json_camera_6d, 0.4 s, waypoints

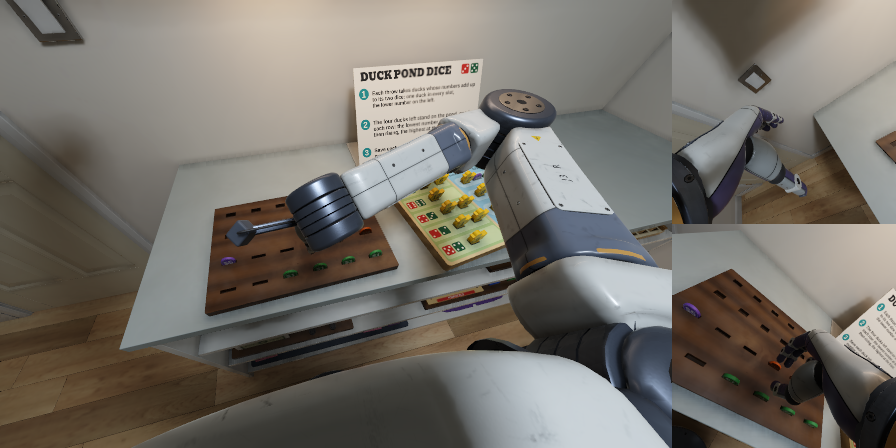R -57 33 471, 0 62 78, -28 -75 60, 30, tips 15 24 124, 24 69 125, 6 69 125, -10 41 66, -21 39 59. L -508 -243 284, 0 63 78, 25 75 -61, 96, tips 15 12 123, 21 -106 124, 4 -106 125, -13 -107 122, -28 -104 102. Base. Head -15 51. Camera 1286, 0 -63 -78
{"right": {"position": [-0.057, 0.033, 0.471], "rotation": [-0.959, 0.222, -0.178, -0.284, -0.751, 0.596], "gripper": 0.030, "thumb": [0.015, 0.024, 0.124], "index": [0.024, 0.069, 0.125], "middle": [0.006, 0.069, 0.125], "ring": [-0.010, 0.041, 0.066], "little": [-0.021, 0.039, 0.059]}, "left": {"position": [-0.508, -0.243, 0.284], "rotation": [0.968, -0.196, 0.158, 0.252, 0.753, -0.607], "gripper": 0.096, "thumb": [0.015, 0.012, 0.123], "index": [0.021, -0.106, 0.124], "middle": [0.004, -0.106, 0.125], "ring": [-0.013, -0.107, 0.122], "little": [-0.028, -0.104, 0.102]}, "base": [0.000, 0.000, 0.000], "head": [-0.255, 0.893]}

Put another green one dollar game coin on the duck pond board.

{"right": {"position": [-0.102, 0.083, 0.468], "rotation": [-0.964, 0.207, -0.167, -0.266, -0.752, 0.603], "gripper": 0.029, "thumb": [0.015, 0.024, 0.124], "index": [0.024, 0.069, 0.125], "middle": [0.006, 0.069, 0.125], "ring": [-0.010, 0.041, 0.066], "little": [-0.022, 0.040, 0.059]}, "left": {"position": [-0.508, -0.243, 0.284], "rotation": [0.968, -0.197, 0.158, 0.252, 0.754, -0.607], "gripper": 0.096, "thumb": [0.015, 0.012, 0.123], "index": [0.021, -0.106, 0.124], "middle": [0.004, -0.106, 0.125], "ring": [-0.013, -0.107, 0.122], "little": [-0.028, -0.104, 0.102]}, "base": [0.000, 0.000, 0.000], "head": [-0.255, 0.893]}
